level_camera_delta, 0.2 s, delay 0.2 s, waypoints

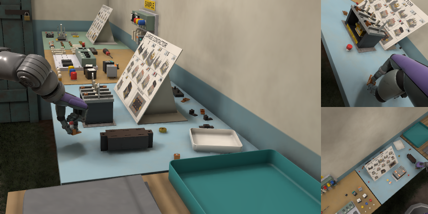R -241 428 970, 2 100 2, 65 -3 76, 0, tips 15 40 122, 16 62 122, 7 34 80, -8 28 66, -17 31 57. Base. Camera 479, 2 34 94, 100 -5 0

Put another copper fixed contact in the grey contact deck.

R495441592491525498501t502515494i502486496m500499494r500501498l500500500 B500500500
